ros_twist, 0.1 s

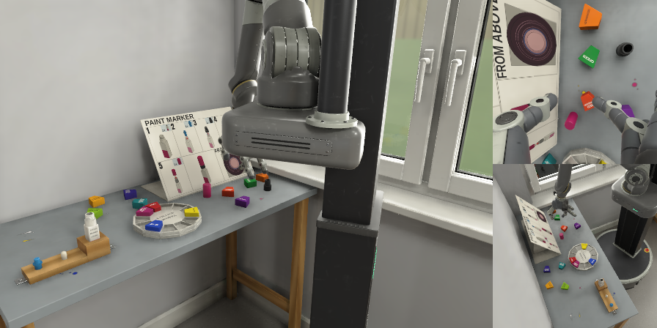R 360 -376 119, 20 -15 -97, -89 38 -24, 58, tips 0 -41 176, 30 125 157, 0 40 178, -30 121 160. Camera -166 835 541, 35 -88 -31, -93 -37 1

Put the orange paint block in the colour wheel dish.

twist: {linear: {x: -0.034, y: -0.084, z: -0.005}, angular: {x: 0.13, y: 0.10, z: -0.13}}
gripper: {position: 0.058}
thumb: {thumb_x: 0.000, thumb_y: 0.000, thumb_z: 0.000}
index: {index_x: 0.000, index_y: 0.000, index_z: 0.000}
middle: {middle_x: 0.000, middle_y: 0.000, middle_z: 0.000}
ring: {ring_x: 0.000, ring_y: 0.000, ring_z: 0.000}
